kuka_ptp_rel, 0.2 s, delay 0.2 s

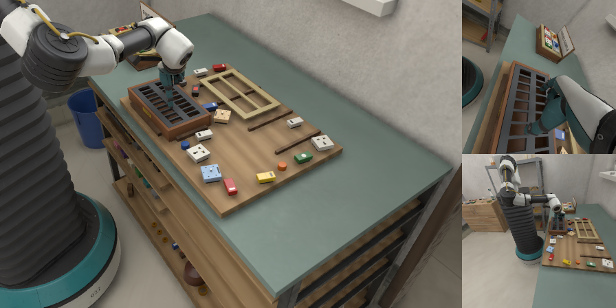R joints -16 60 102 85 -54 -50, 349 -407 89, -1 1 -100, 65 76 0, 61, tips 15 -5 124, 15 98 125, 6 43 74, -10 40 64, -21 39 59. Torso joints 438. Base. Camera -371 -1087 743, 63 39 -67, 56 -83 4

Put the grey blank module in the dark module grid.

PTP_REL {A1 3.20, A2 -1.70, A3 -0.13, A4 -1.63, A5 -3.65, A6 -0.15}
GRIP(42.2)
SET_thumb({thumb_x 0.0, thumb_y 6.0, thumb_z 0.0})
SET_index({index_x 0.0, index_y -7.7, index_z 0.1})
